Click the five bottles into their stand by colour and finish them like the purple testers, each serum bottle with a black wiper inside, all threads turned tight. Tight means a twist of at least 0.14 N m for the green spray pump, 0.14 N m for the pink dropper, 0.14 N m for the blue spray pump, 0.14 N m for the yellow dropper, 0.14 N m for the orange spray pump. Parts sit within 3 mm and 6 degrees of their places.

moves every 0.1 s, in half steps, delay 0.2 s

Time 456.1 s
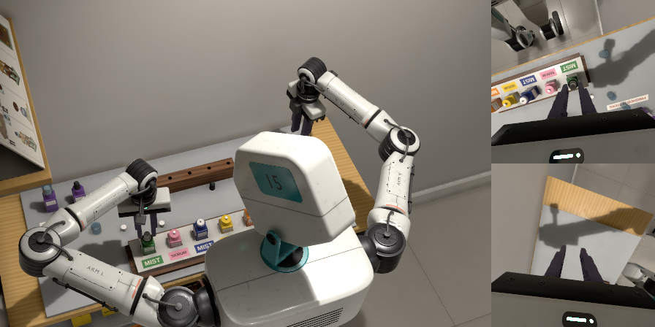C553 R568895570500600500549500413036e622840519 L463901486500600500402500482024e416825428

L454526546
L448548551
L448560551e507522525
L455570544e509520526
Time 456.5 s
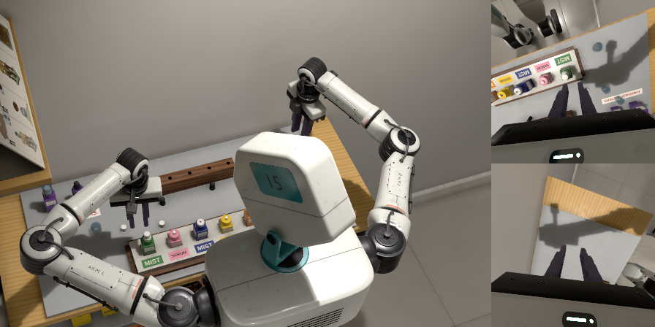C553 R568895570500600500549500413036e622840519 L456900493500600500402500482024e417826430

L461572538e509528526
L475560526e505526516
L487544515
L494528506
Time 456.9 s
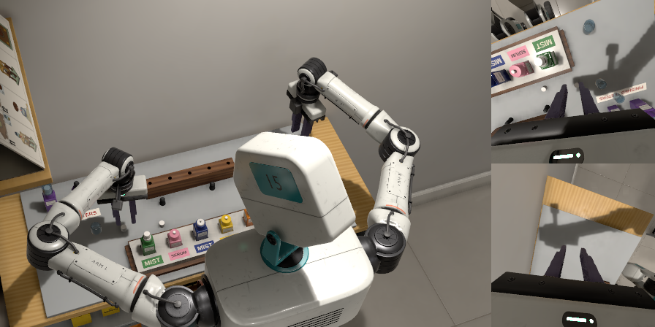C553 R568895570500600500549500413036e622840519 L446915503500600499402500482029e419831435

L497514501
L500508500
hold
hold
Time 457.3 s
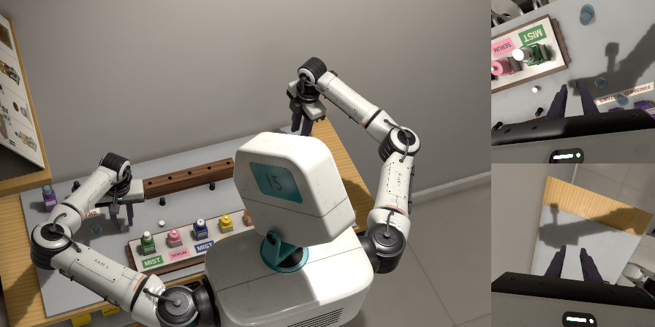C553 R568895570500600500549500413036e622840519 L444921505500600500402500482029e419834437

hold
L500512500
L500524500
L500526500
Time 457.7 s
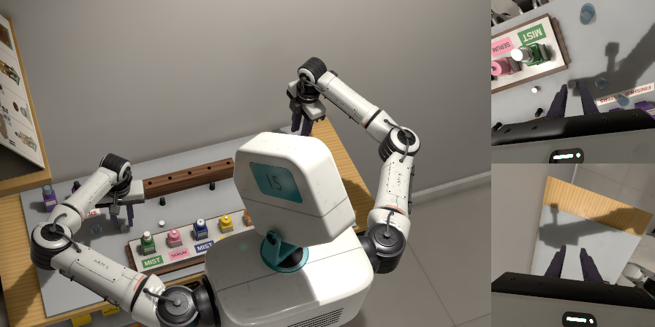C553 R568895570500600500549500413036e622840519 L444922505500600500402500482029e419834437

L500522500500500500478
L500516500
L500508500
hold
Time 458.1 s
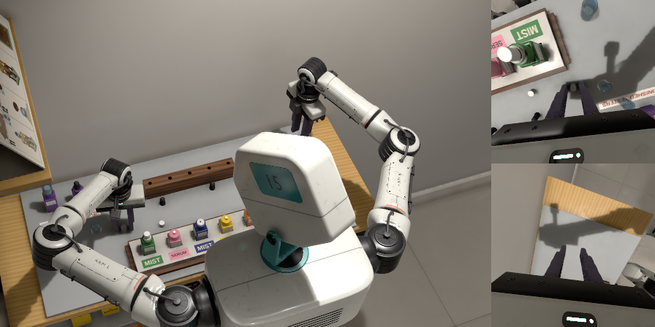C553 R568895570500600500549500413036e622840519 L444927505500600500402500482029e420836438

hold
hold
hold
hold
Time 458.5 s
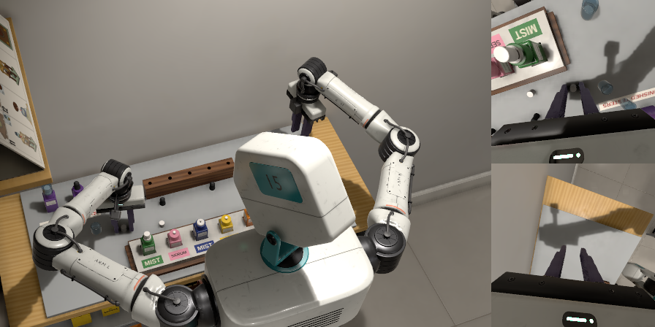C553 R568895570500600500549500413036e622840519 L444928505500600500402500482028e420837438

hold
L504482499
L513462500
L537444497
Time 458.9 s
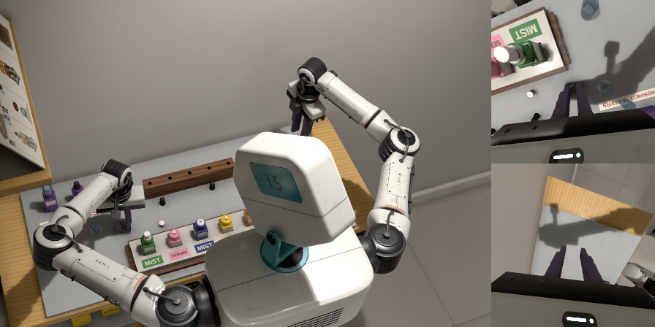C553 R568895570500600500549500413036e622840519 L445928505500600500402500482014e420837438

L563438493
L580438492
L587444490
L592450489e523468532
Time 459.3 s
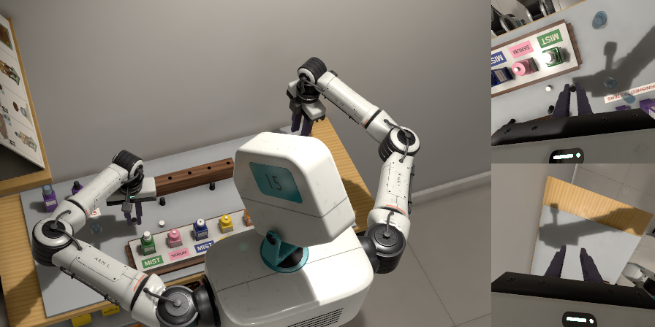C553 R568895570500600500549500413036e622840519 L455915504500600501402500482014e420832438

L593454489e528466536
L596456488
L596460488
L593468489
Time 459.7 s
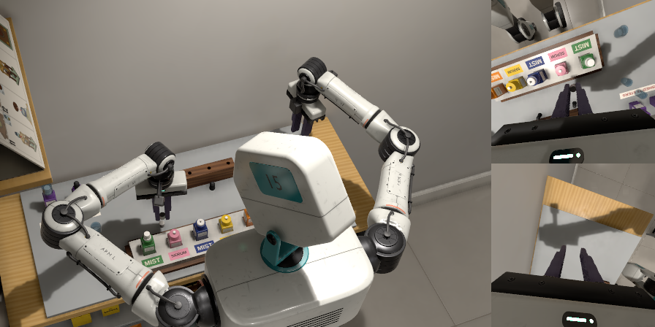C553 R568895570500600500549500413036e622840519 L475904502500600500402500482014e425825445

L587476491
L565488493
L539498495
L520506498
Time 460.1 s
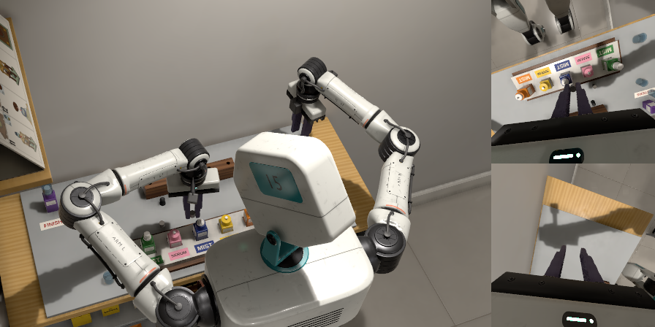C553 R568895570500600500549500413036e622840519 L495898499499600500402500482014e434821454

L509508499
hold
hold
hold
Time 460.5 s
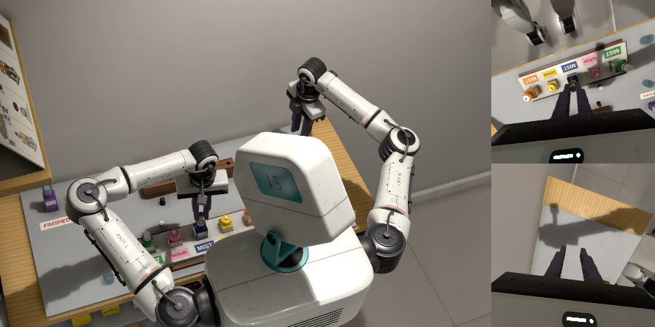C553 R568895570500600500549500413036e622840519 L499899499500600500402500482014e437821457

L498512499
L498524499
L499526502
L499520502
L500510500
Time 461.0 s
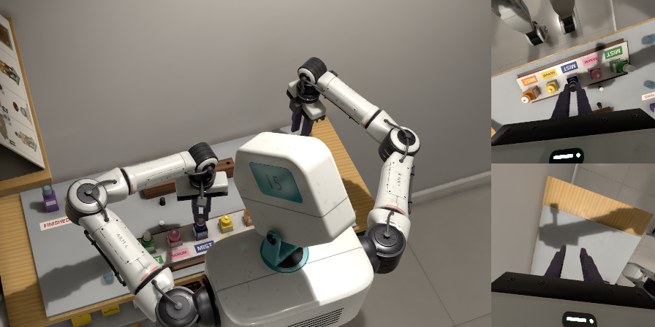C553 R568895570500600500549500413036e622840519 L498901499500600500402500482014e436822458

hold
L500500500
hold
L500502500
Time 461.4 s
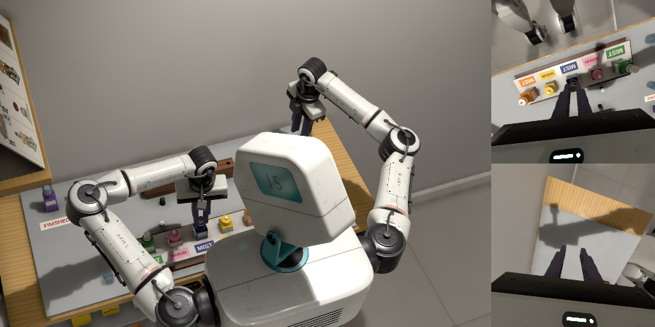C553 R568895570500600500549500413036e622840519 L498904499500600500402500482014e437824458

L500510500
L500518500e503500503
L500524500
L500530500
hold
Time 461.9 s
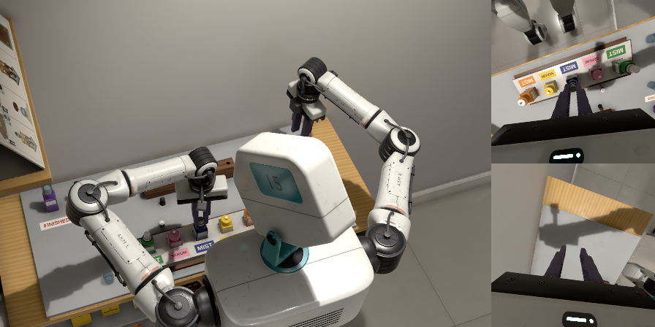C553 R568895569500600500549500413036e622840519 L498905499500600501402500482014e437823458

L500530500
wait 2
L500516500
L500508500
L500502500
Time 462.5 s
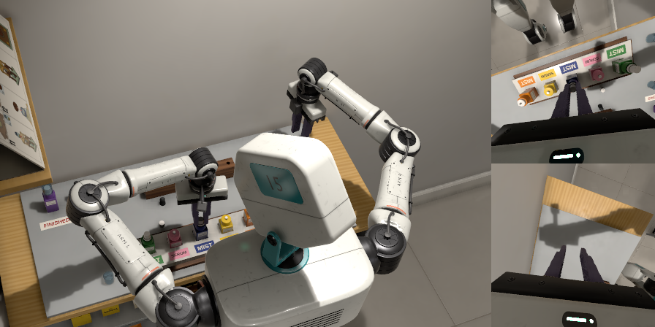C553 R568895569500600500549500413036e622840519 L498905499500600501402500482014e437823458

L500498500
hold
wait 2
L500498500500500500510
L500500500
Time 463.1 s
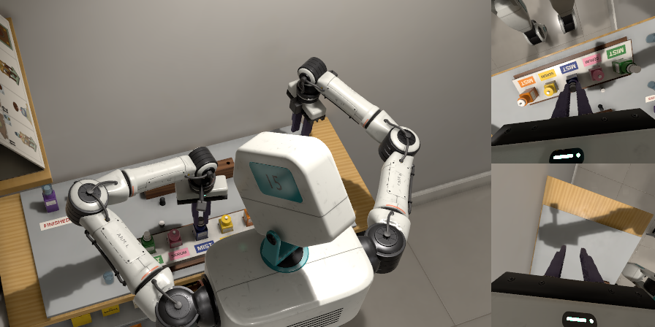C553 R568895570500600500549500413036e622840519 L498905499500600500402500482014e437823458

hold
hold
hold
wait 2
L500482500
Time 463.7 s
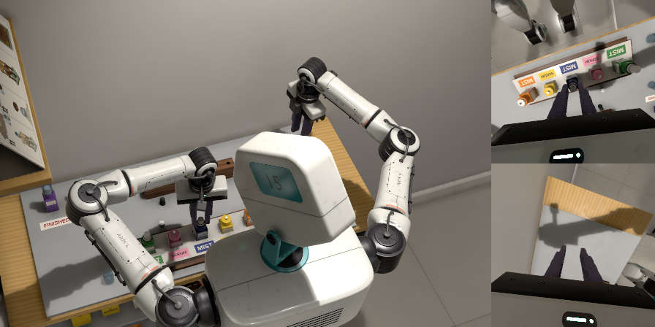C553 R568895570500600500549500413036e622840519 L498905499500600500402500482024e437823458

L497464501500500500504
L488460505
L474470509
L450494518
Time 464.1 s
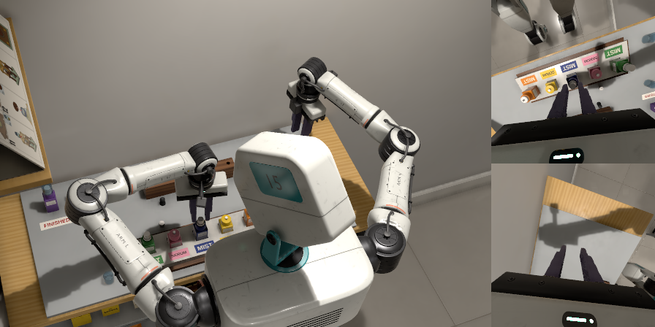C553 R568895570500600500549500413036e622840519 L498900499500600500402500482024e436822457

L433522527
L424544529
L426558529
L434568523
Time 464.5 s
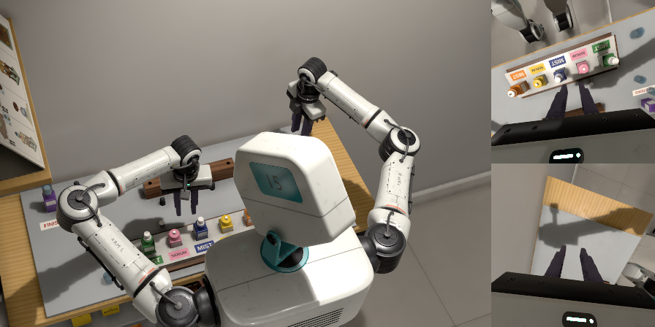C553 R568895570500600500549500413036e622840519 L486901504500600500402500482028e432822453

L445572521e491530495
L462564515
L479548508
L491532503
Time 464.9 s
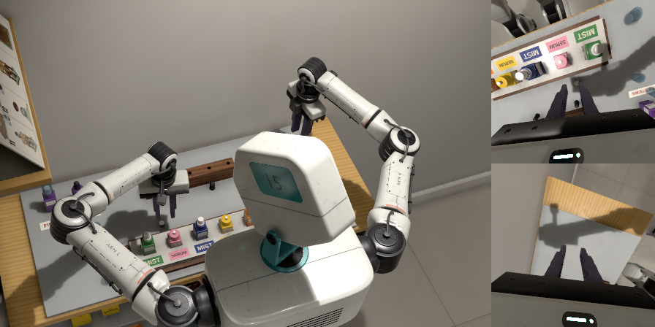C553 R568895570500600500549500413036e622840519 L473915509500600500402500482028e428830451

L497518501
L499508502
L500504500
hold
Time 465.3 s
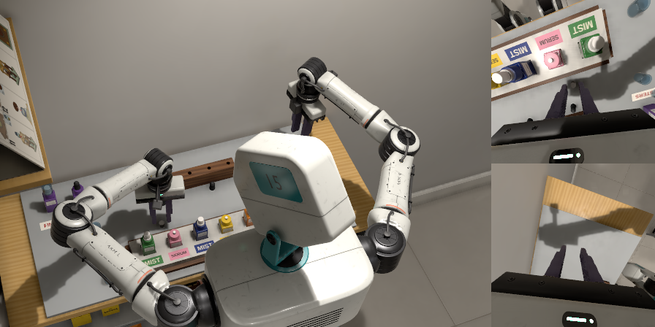C553 R568895570500600500549500413036e622840519 L471922509500600500402500482028e428834451

hold
hold
L500512500
L503524499
L503526499
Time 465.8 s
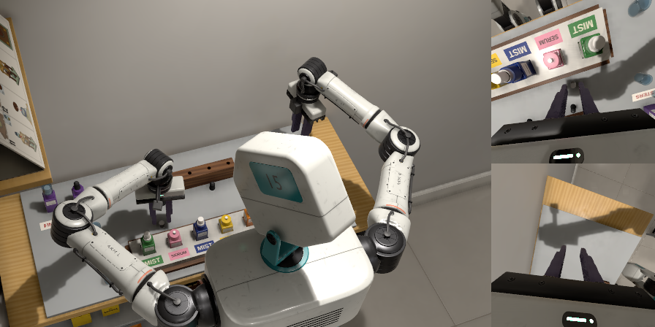C553 R568895570500600500549500413036e622840519 L471922509500600500402500482028e428834451

L500520500500500500478
L499514502
L500508500
hold
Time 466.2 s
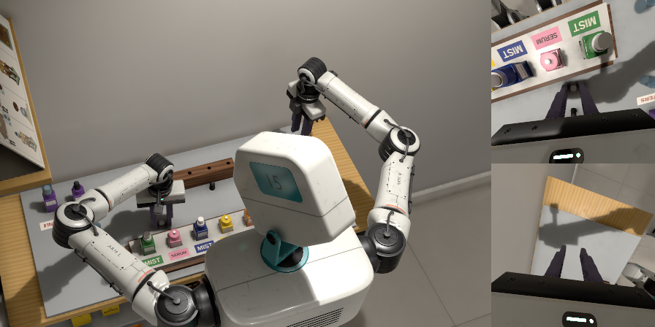C553 R568895570500600500549500413036e622840519 L471927509500600500402500482028e429836451

hold
hold
L500502500
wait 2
L502482501
L508462500
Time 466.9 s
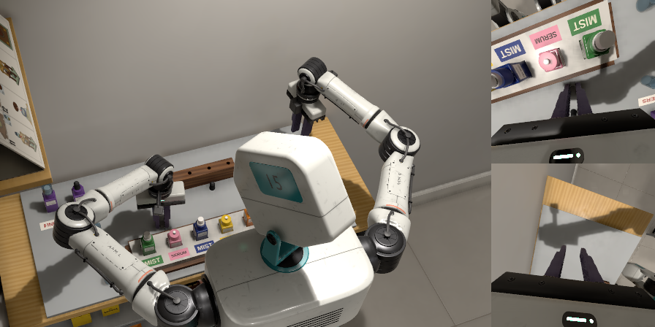C553 R568895570500600500549500413036e622840519 L471928509500600500402500482014e429837452

L531442501
L558434503
L577438503
L585446504e542468538
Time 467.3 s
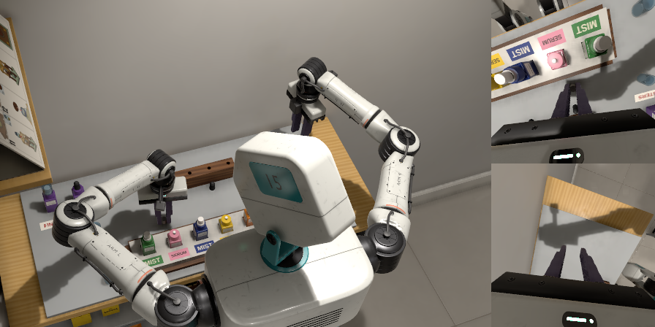C553 R568895570500600500549500413036e622840519 L474920509500600500402500482014e429833452

L591452503e548470540
L594458502e554476542
L596462503
L597466505
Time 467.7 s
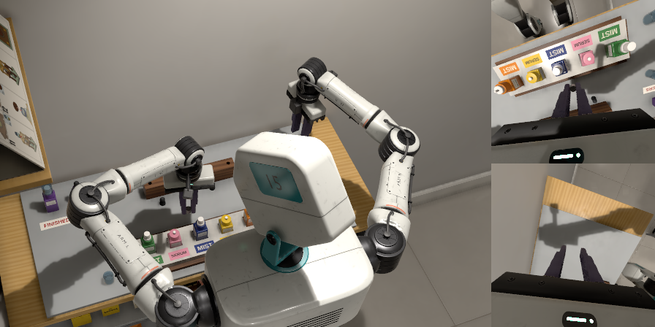C553 R568895570500600500549500413036e622840519 L492908510500600500402500482014e438827460

L597470505
L597474505
L593480504
L583488503
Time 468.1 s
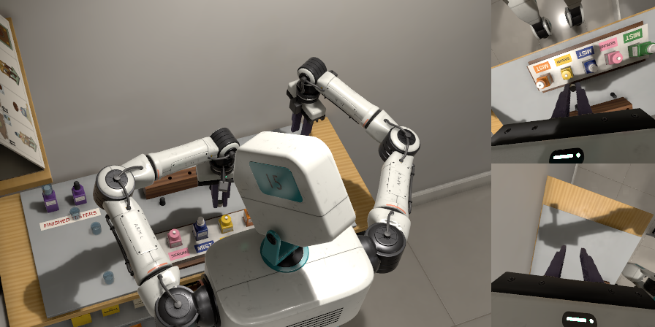C553 R568895570500600500549500413036e622840519 L514900511500600500402500482014e452823469

L560496502
L535504503
L516508501
L506506500
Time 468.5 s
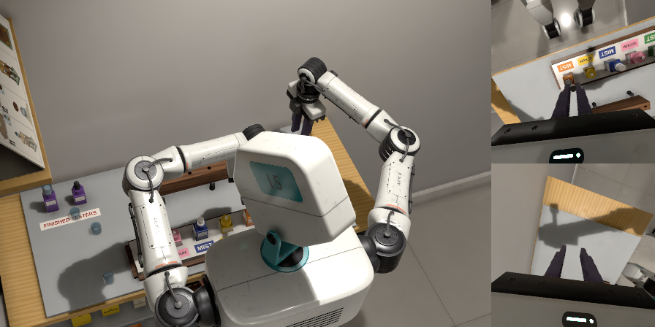C553 R568895570500600500549500413036e622840519 L531897512499600500402499482014e467822475

L502504501
hold
hold
hold
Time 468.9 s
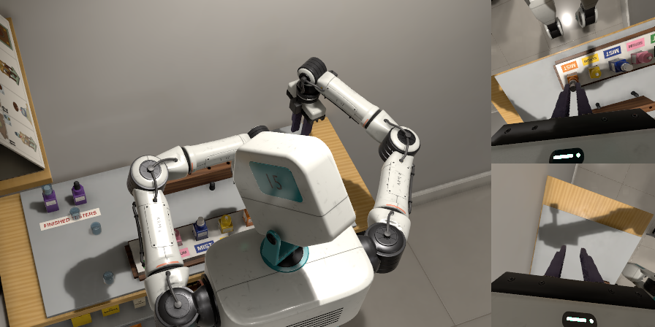C553 R568895570500600500549500413036e622840519 L534898512500600500402500482014e468823476

L498512499
L498524499
L500526500
L502518501
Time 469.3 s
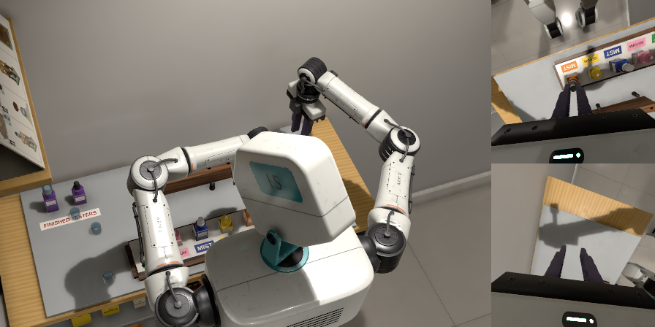C553 R568895570500600500549500413036e622840519 L534900512500600500402500482014e468823476

L500510500
hold
hold
hold
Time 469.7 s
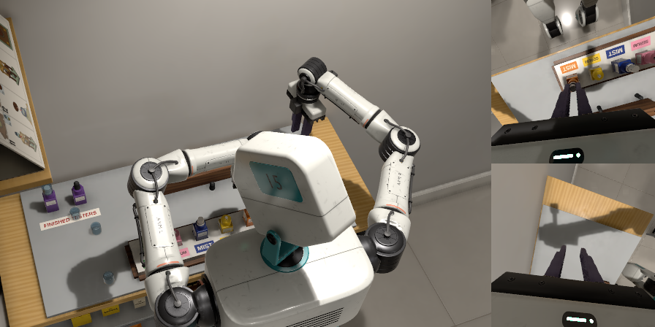C553 R568895570500600500549500413036e622840519 L534904512500600500402500482014e468825476

L500510500
L500520500e504502501
L500526500
L500530500
L500530500
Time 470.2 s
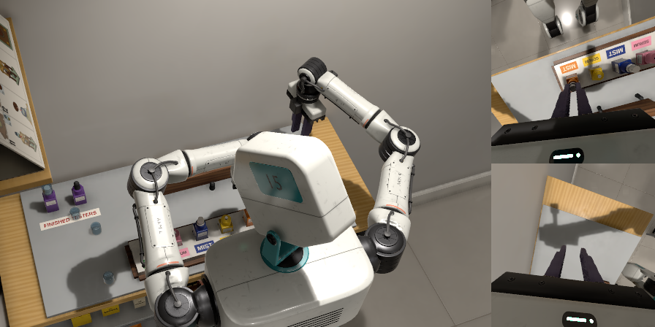C553 R568895569500600500549500413036e622840519 L534904512500600500402500482014e468825476

hold
hold
L500518500
L500508500
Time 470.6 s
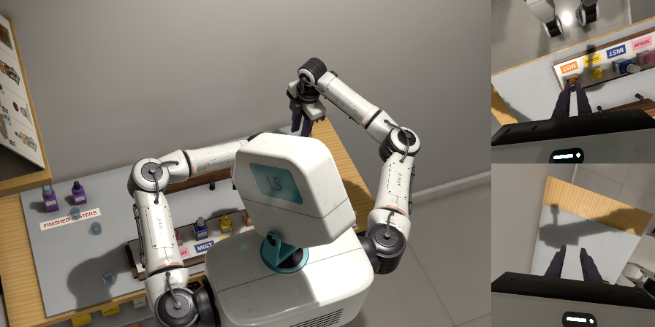C553 R568895569500600500549500413036e622840519 L534904512500600501402500482014e469825476

L500502500
L500498500
hold
hold
hold
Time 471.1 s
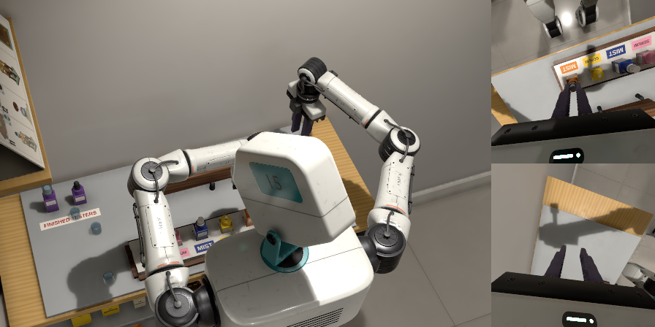C553 R568895570500600500549500413036e622840519 L534904512500600500402500482014e469825476

L500498500500500500510
L500500500
hold
hold
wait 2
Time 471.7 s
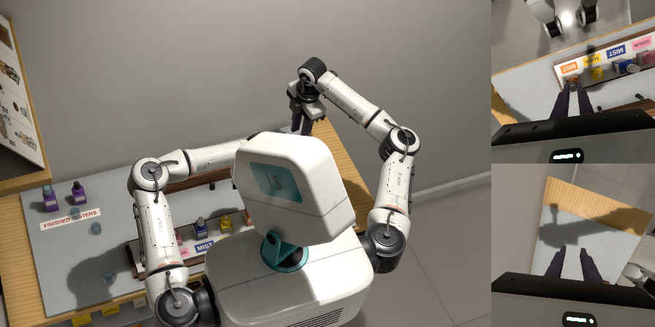C553 R568895570500600500549500413036e622840519 L534904512500600500402500482024e468825476

hold
L500482500
L497464501500500500505
L488462513500498500500
L476472528500496500500
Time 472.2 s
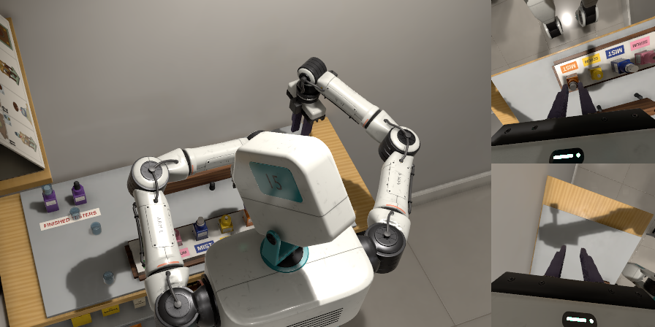C553 R568895570500600500549500413036e622840519 L534902512500600500402500482024e468824476

L458488548500492500500
L442506564500490500500
L438524571500488500500
L437534573499488502500
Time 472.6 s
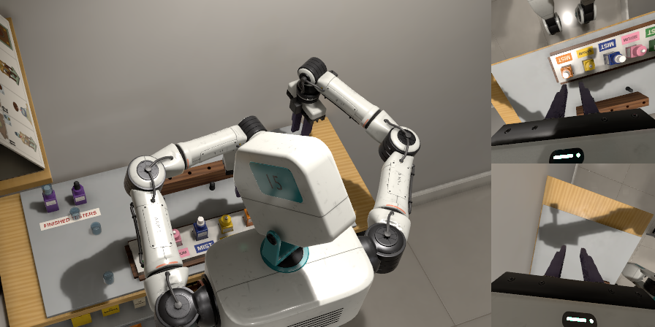C553 R568895570500600500549500413036e622840519 L527897520500600500402500478029e467822475

L438540571499490502500
L442544566502490501500
L451550556502490501500
L461552544502492501500
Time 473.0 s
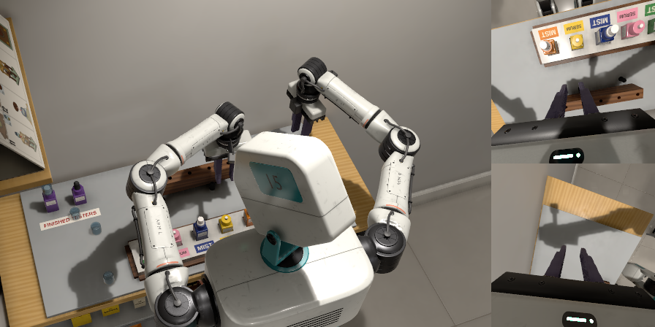C553 R568895570500600500549500413036e622840519 L513905536500600499405500470029e467829476

L480548525
L493542508
L501528503
L502516501
